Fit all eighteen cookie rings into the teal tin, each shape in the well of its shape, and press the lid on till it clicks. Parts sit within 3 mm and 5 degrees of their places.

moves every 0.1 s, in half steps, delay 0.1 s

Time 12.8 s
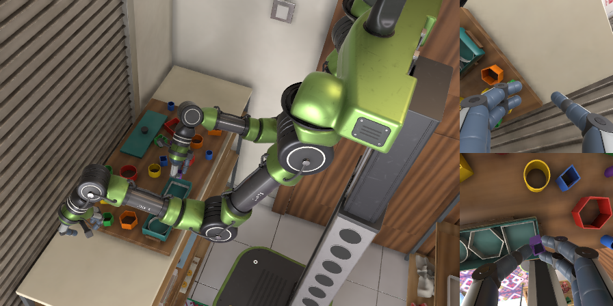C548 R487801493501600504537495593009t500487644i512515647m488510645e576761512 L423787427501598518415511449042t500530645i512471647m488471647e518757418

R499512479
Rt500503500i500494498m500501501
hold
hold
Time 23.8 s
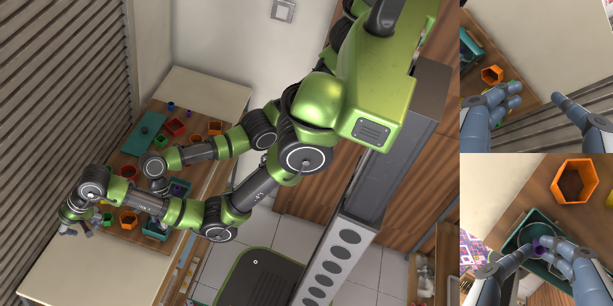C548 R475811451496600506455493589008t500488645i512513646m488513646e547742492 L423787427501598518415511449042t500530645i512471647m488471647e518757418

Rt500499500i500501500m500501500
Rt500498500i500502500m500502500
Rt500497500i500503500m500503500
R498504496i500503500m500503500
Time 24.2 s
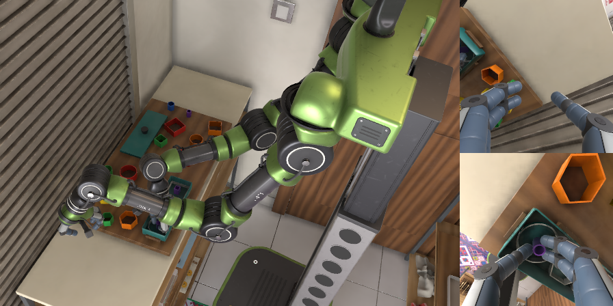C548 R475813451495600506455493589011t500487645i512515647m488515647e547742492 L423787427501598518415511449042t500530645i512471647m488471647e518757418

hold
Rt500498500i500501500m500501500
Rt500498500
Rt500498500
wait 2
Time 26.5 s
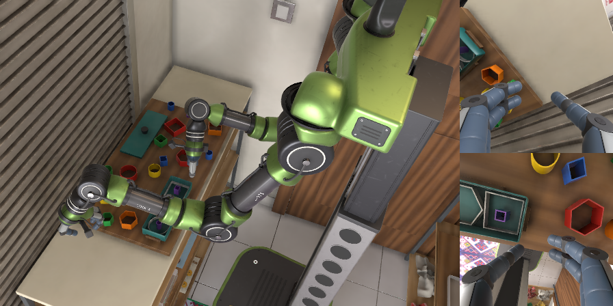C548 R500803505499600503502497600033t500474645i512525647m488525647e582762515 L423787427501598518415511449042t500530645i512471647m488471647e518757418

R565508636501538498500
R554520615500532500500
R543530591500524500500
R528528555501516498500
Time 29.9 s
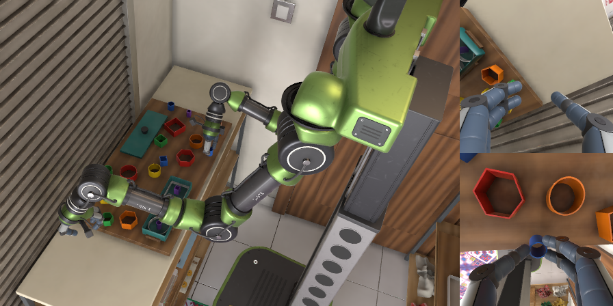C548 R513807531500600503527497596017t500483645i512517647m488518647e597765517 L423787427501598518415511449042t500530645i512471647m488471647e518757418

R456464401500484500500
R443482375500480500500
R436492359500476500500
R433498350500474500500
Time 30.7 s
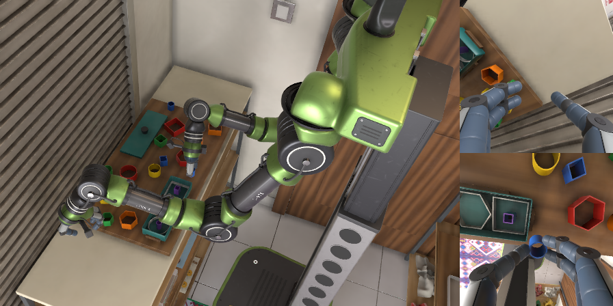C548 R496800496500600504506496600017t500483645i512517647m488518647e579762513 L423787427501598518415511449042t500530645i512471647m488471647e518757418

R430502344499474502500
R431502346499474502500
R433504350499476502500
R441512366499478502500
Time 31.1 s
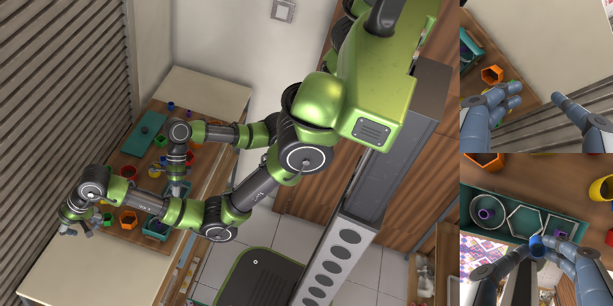C548 R484800472500600504491496600017t500483645i512517647m488518647e565756505 L423787427501598518415511449042t500530645i512471647m488471647e518757418

R451524392499482502500
R466530424499488502500
R479524455
R491514480 L501502498
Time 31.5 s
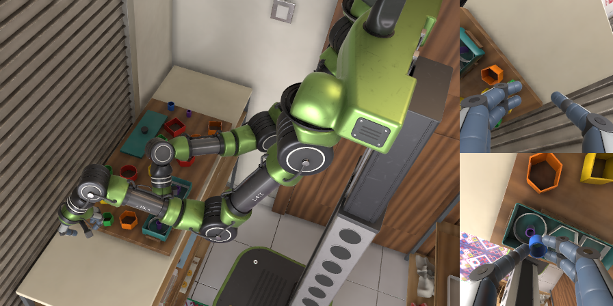C548 R476803453499600504481496598017t500483645i512517647m488518647e553747495 L423787427501598518415511449042t500530645i512471647m488471647e518757418

hold
hold
hold
hold
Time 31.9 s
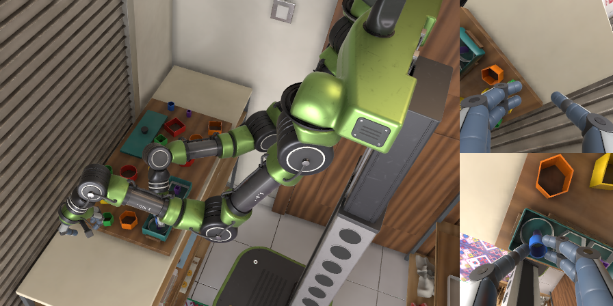C548 R475804451499600503480496598017t500483645i512517647m488518647e551746494 L423787428501598518415511449042t500530645i512471647m488471647e519757418

hold
R498504496
hold
R498504496
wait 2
R497508498503498500500
R496514499504498501500
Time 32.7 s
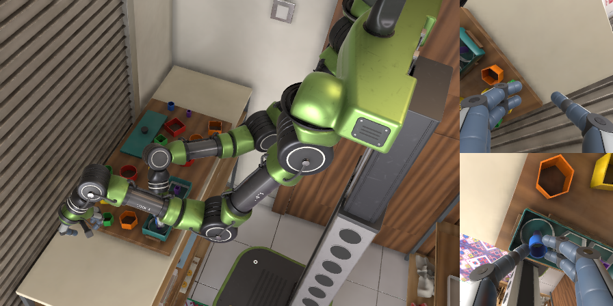C548 R475804451499600503480497598017t500483645i512517647m488518647e551745494 L423787427501598518415511449042t500530645i512471647m488471647e519757418

R496524499
R497530498
R498536496
R498538496
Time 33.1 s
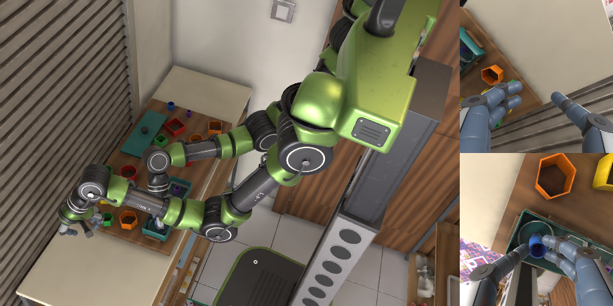C548 R474807451498600505479495598017t500483645i512517647m488518647e550745494 L423787427501598518415511449042t500530645i512471647m488471647e518757418

R500534497
R498528496t500505499i500494498m500494498
Rt500502499i500498499m500498499
R498512496t500499500i500501500m500501500
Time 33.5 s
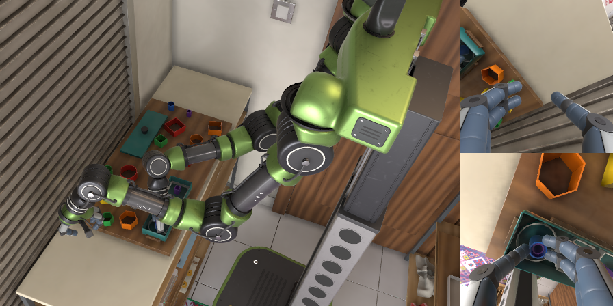C548 R474812451498600505479495598018t500482645i512517647m488518647e550744493 L423787427501598518415511449042t500530645i512471647m488471647e519757418

Rt500498500i500502500m500502500
Rt500497500i500504500m500504500
hold
Rm500502500
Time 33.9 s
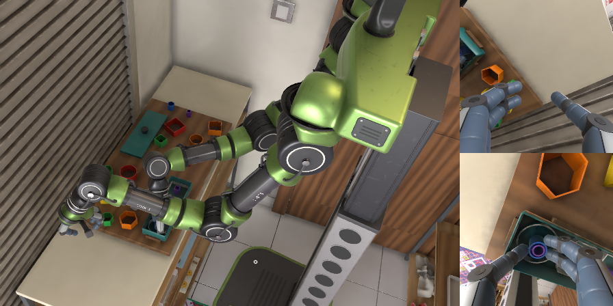C548 R474813451498600505479495598023t500480645i512520647m488520647e550744493 L423787427501598518415511449042t500530645i512471647m488471647e519757418

Rt500499500
Rt500499500
R500502497t500499500
Rt500499500
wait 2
R500494497
R500484497
R498470496
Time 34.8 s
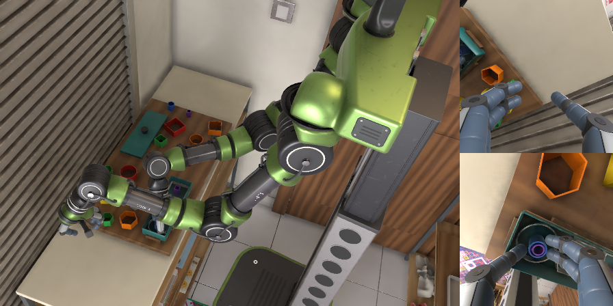C548 R474812451498600505479495598027t500477645i512521647m488522647e550744493 L423787427501598518415511449042t500530645i512471647m488471647e519757418

R499462502500502500500i500499500m500499500 L500502500
R501456521500508500500t500503499i500497499m500497499 L499508520
R504456549500518500500t500499500i500499500m500499500 L500514548497500500500
R510468590500530500500t500500501 L500524587494502501500
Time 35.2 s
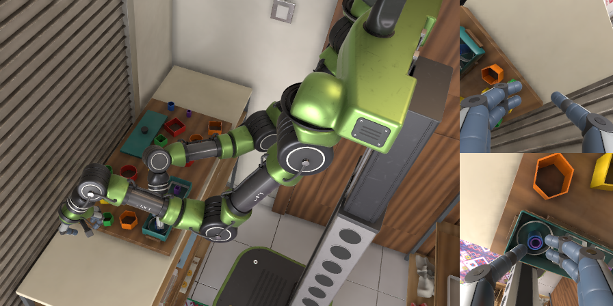C548 R474806453498600505481495598024t500479645i512520646m488520646e551745494 L423787429502598518415511449042t500530645i512471647m488471647e518757418

R514482621500542500500t500500501 L499532620492502501500
R517496649500550500500 L499540645490502500500
R518500663500554500500 L498542660490502500500
R521502670500556500500 L497544664490502500500
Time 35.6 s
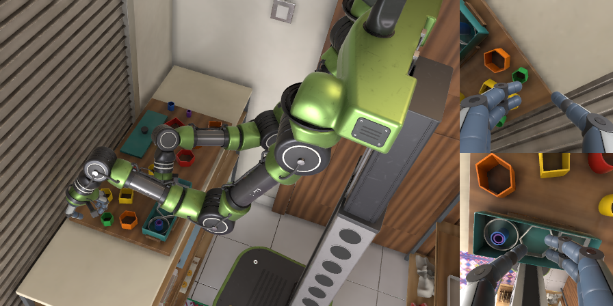C548 R476803472499600504503496600025t500478646i512520647m488521647e559752503 L423792448502599514414509449042t500530645i512471647m488471647e518757424

R521502670501558498500 L499544665490502500500
R521502670501558498500 L499544665490502500500
R521500670501558498500 L500542666492504501500
R521502670502558501500 L500534661492504501500
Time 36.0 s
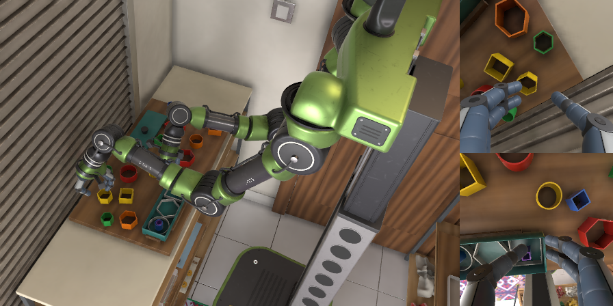C548 R480803499501600504534496594025t500478646i512520647m488521647e569758513 L423799474503600507414506449042t500530645i512471647m488471647e513752436

R521502673502558501500 L500526654492504501500
R521502673502558501500 L502528629492502501500
R521500673501558498500 L501532601
R521500670501558498500 L501526560
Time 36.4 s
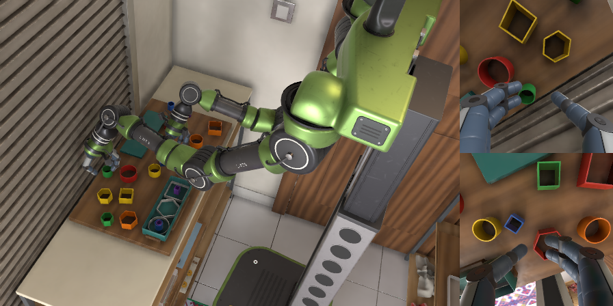C548 R483803527501600503562497578025t500478646i512520647m488521647e575760520 L423804498502600502413503451042t500530645i512471647m488471647e506743450

R521500670501558498500 L502516527
R521500670503558500500
R522500671502558501500
R520500667502556501500
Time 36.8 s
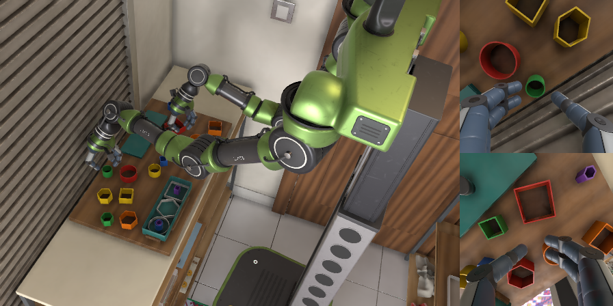C548 R486803555503600502584496555025t500478646i512520647m488521647e577760526 L423807504502600501413502451042t500530645i512471647m488471647e504738456

R519504659502552501500
R515516635503544500500
R513528605501534498500
R509526563501522498500
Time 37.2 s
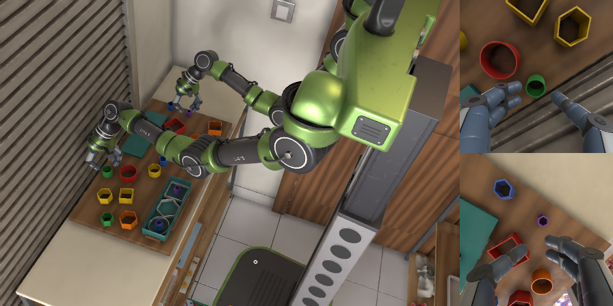C548 R489804580503600501595497530025t500478646i512520647m488521647e576759533 L423807504502600502413503451042t500530645i512471647m488471647e504738456

hold
hold
R501502498
R501502498502500501500
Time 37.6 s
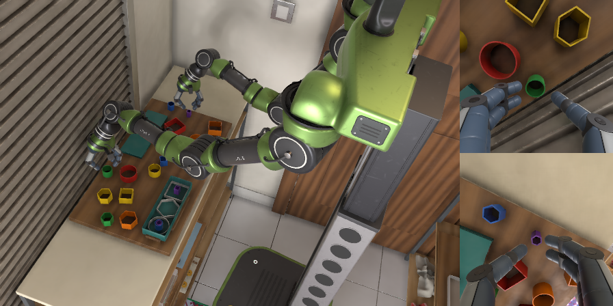C548 R490806586504600501597496523025t500478646i512520647m488521647e575758536 L423807504502600502413503451042t500530645i512471647m488471647e504738456

hold
R500500497
hold
hold
R501496496 L502500494
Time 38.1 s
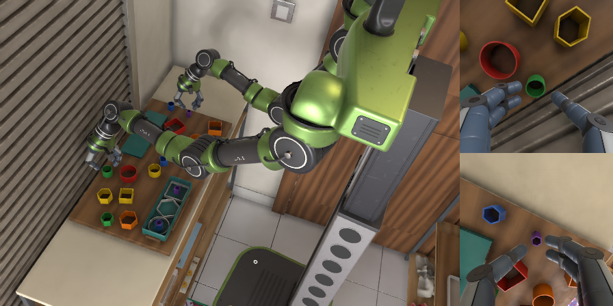C548 R490807586503600501597496523025t500478646i512520647m488521647e575758536 L423807504502600502413503451042t500530645i512471647m488471647e504738456

hold
R501496496
hold
hold
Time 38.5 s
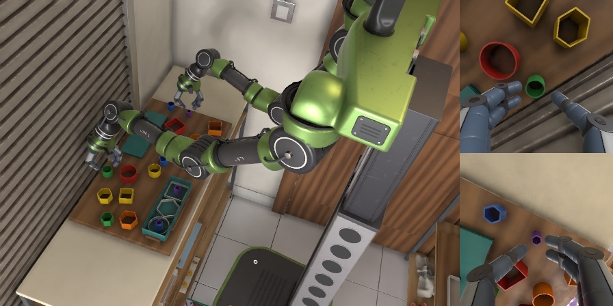C548 R490806586503600501597497523025t500478646i512520647m488521647e575758536 L423807504502600502413503451042t500530645i512471647m488471647e504738456

hold
L501510498
L503520500
L502530501
L501534498498500499500t500496500i500505500m500505500
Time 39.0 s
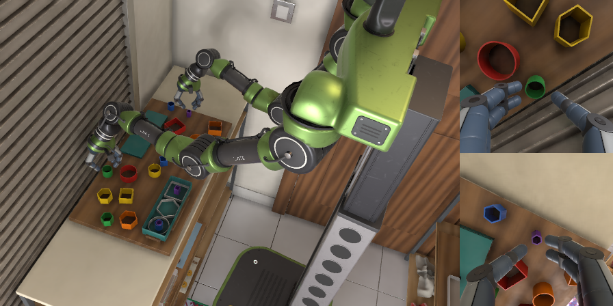C548 R490806586503600501597497523025t500478646i512520647m488521647e575758536 L423808504502600502413503451042t500530645i512471647m488471647e504738456

L501532498t500495500
L502526497i500506500m500506500
L502516497t500495500i500506500m500506500
Lt500495500i500505500m500505500
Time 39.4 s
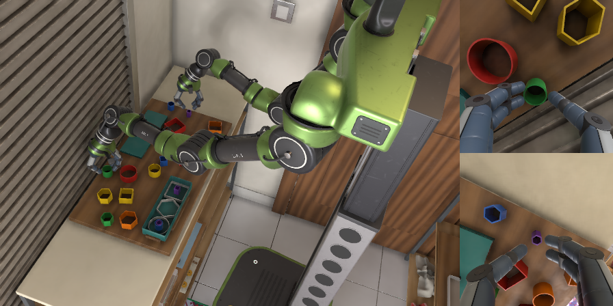C548 R490806586503600501597496523025t500478646i512520647m488521647e575758536 L423813504503600501413503451032t500525645i512476647m488476647e502735458

Lt500495500i500506500m500506500
L502502494t500498499i500502499m500502499
Lt500495498i500505498m500504498
Lt500492497i500507497m500506497
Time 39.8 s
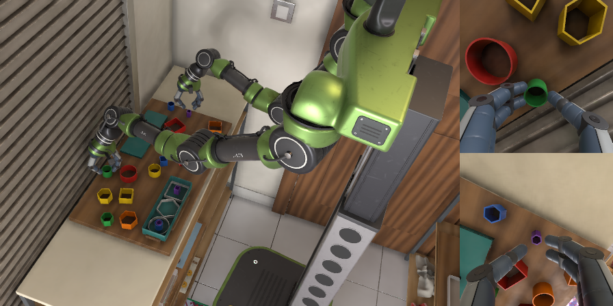C548 R490806585503600501597497523025t500478646i512520647m488521647e575758536 L423814504502600501413503451028t500524646i512478647m488479647e502735458

Lm500507498
hold
L504494495t500492498
L504484495
L502468497
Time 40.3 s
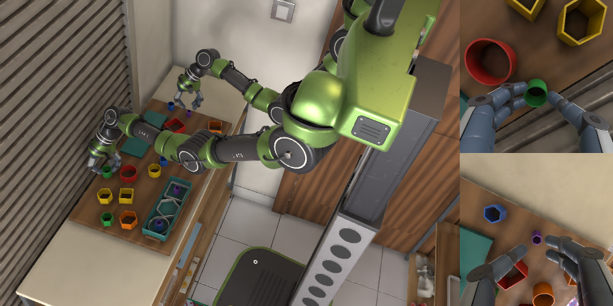C548 R490806586503600501597497523025t500478646i512520647m488521647e575758536 L423813504503600501413503451027t500523645i512479646m488479646e502735458

L502450497
L510440487
L525438472500498500500
L550448447500494500500
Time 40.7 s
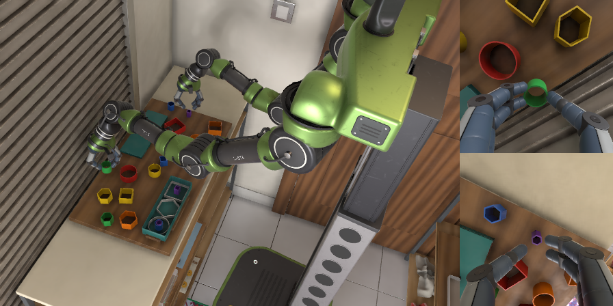C548 R490806586503600501597496523025t500478646i512520647m488521647e575758536 L423806504502600501413502451027t500523645i512479646m488479646e504738456

L573464425500492500500
L594482404500490500500
L606494390500488500500
L613500383501486498500
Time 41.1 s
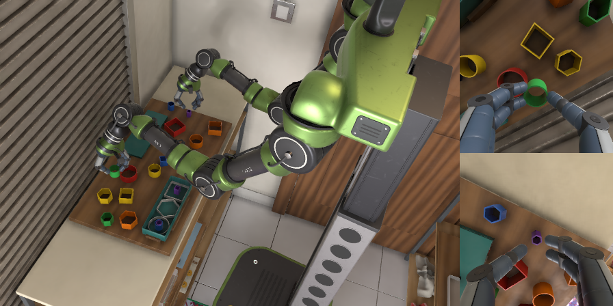C548 R490806586503600501597496523025t500478646i512520647m488521647e575758536 L434800492501600501415502447027t500523645i512479646m488479646e514749447

L615502382500486497500
L616504380500486497500
L616504380498486499500
L615506382498486499500
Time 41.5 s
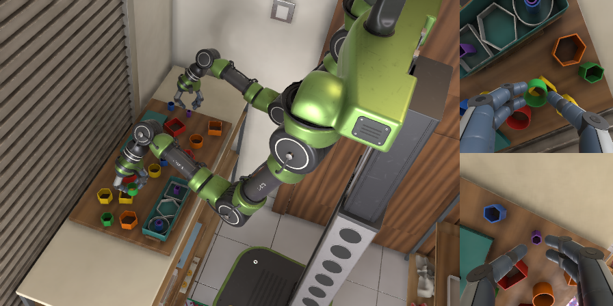C548 R490806585503600501597497523025t500478646i512520647m488521647e575758536 L452800474501600502419502441027t500523645i512479646m488479646e531760433

L611506386498486499500
L598514396498488499500
L581526414498490499500
L556530440
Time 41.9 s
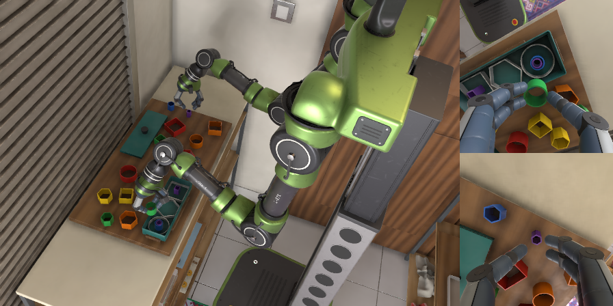C548 R490806585503600501597497523025t500478646i512520647m488521647e575758536 L469801457501600502424502435027t500523645i512479646m488479646e549765420

L531522464
L512512484
hold
hold
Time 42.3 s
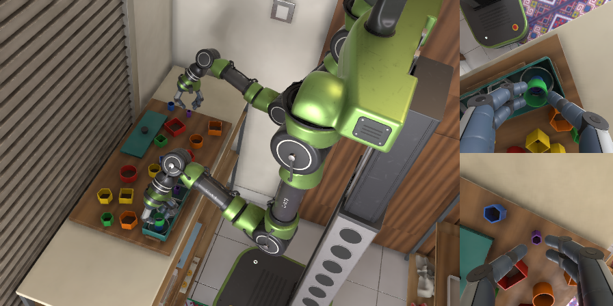C548 R490806586503600501597496523025t500478646i512520647m488521647e575758536 L474804451501600501425502434027t500523645i512479646m488479646e558765415

hold
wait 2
R502510497 L500508497501498498500
R501520498 L498514496
R501534498 L497522498
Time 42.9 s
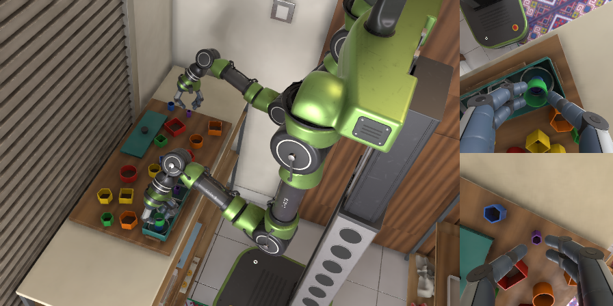C548 R490806585503600501597497523025t500478646i512520647m488521647e575758536 L474804451502600501425502434027t500523645i512479646m488479646e558765415

R501540498t500505500i500496500m500496500 L500530497
R502538497t500506500i500495500m500495500 L500536497
R501532496t500506500i500495500m500495500 L502538497
R501520496t500506500i500495500m500495500 L500534497
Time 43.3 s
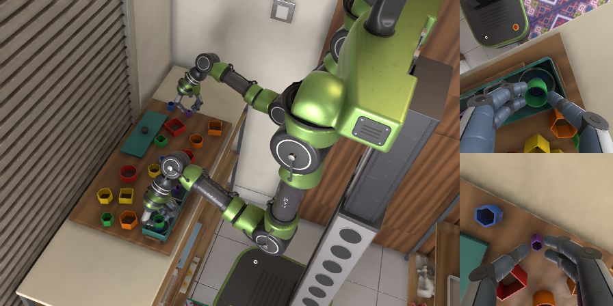C548 R490812586503600501597496523019t500482646i512518647m488518647e575758536 L474808451502600502426503433027t500523645i512479646m488479646e558765415

Rt500506500i500495500m500495500 L500528497t500494498i500505499m500505499
Rt500501500i500499500m500498500 L500518497t500498500i500502500m500502500
Rt500503498i500498499m500498499 Lt500501500i500499500m500499500
Rt500506497i500495498m500496498 Lt500502500i500498500m500498500
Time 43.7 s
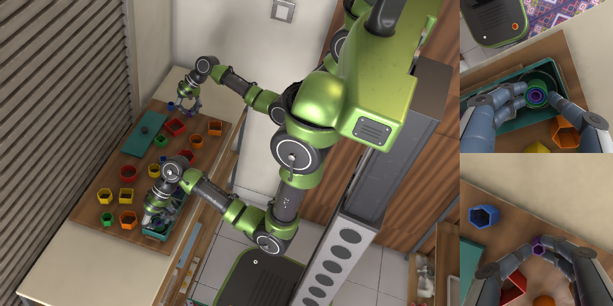C548 R490814586503600501597497523011t500486646i512514647m488514647e575758536 L474812452502600502426503433028t500523645i512478647m488479647e558765415

Rt500509496i500493497m500494497 Lt500503500i500497500m500497500
hold
Rm500494498 Li500497500m500497500
hold
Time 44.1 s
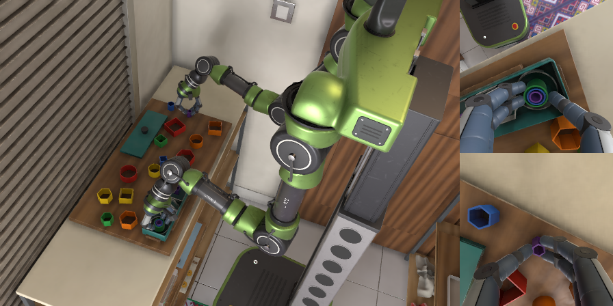C548 R490814586503600501597496523009t500488645i512513646m488513646e575758536 L474813452502600502426503433034t500527645i512475647m488475647e558765415

hold
Lt500501500
hold
hold
hold
L500504497
R501502498
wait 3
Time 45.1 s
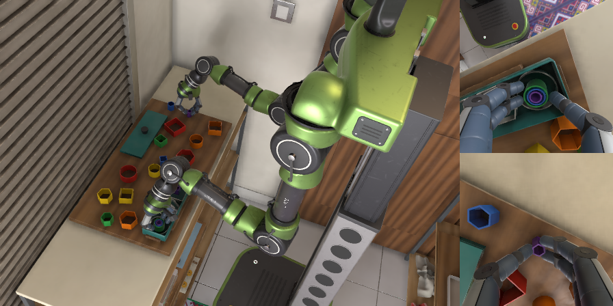C548 R490814586503600501597497523009t500488645i512513646m488513646e575758536 L474813452502600502426503433036t500527645i512474647m488474647e558765415

R501490498 L500494497
R501476498 L500484497
R501458498 L500470497
R501444493 L501462493t500504500i500496500m500496500
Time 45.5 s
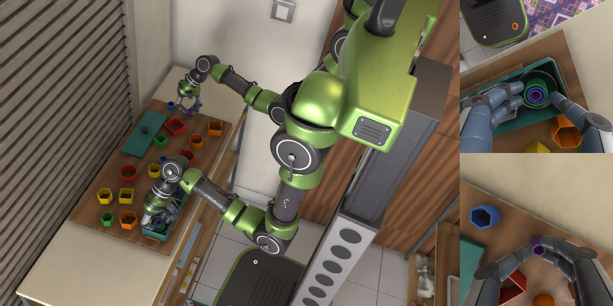C548 R491812586503600501597496523009t500488645i512513646m488513646e575758536 L474811452502600502426503433036t500527645i512474647m488474647e558765415

R498438473500496500500 L504456475500504500500t500508500i500492500m500492500
R497440446500492500500 L510448449499508502500i500493500
R494454408501488498500 L518432410499516502500t500504500
R492470376501486498500 L524416381498520503500
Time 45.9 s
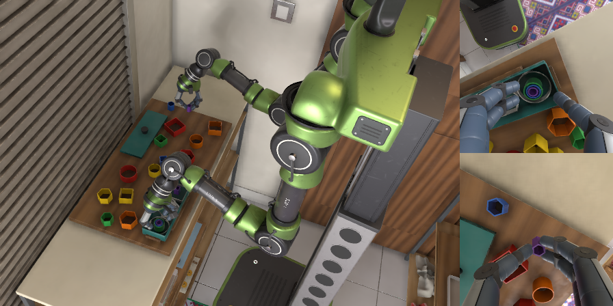C548 R490803582503600501597497525009t500488645i512513646m488513646e575758535 L475804448502600501424502435050t500534645i512467647m488467647e559765414

R490486349500482497500 L525416379498520503500
R489496338498480499500 L521432399498518503500
R489500330498480499500 L514458437
R488502329500480500500 L506480467
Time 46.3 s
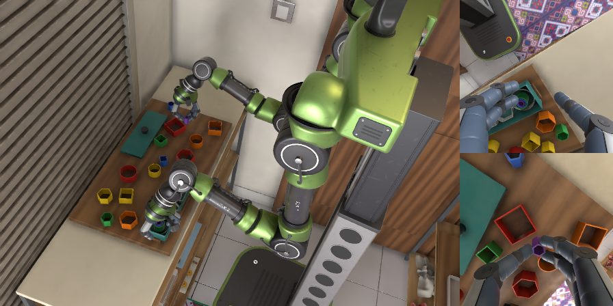C548 R488800559504600502594496534009t500488645i512513646m488513646e578760528 L478791430500600501418501443051t500535645i512466647m488466647e568764412

R488502329500480500500
R488502329499480502500
R488502329499478502500
R489500328499478502500
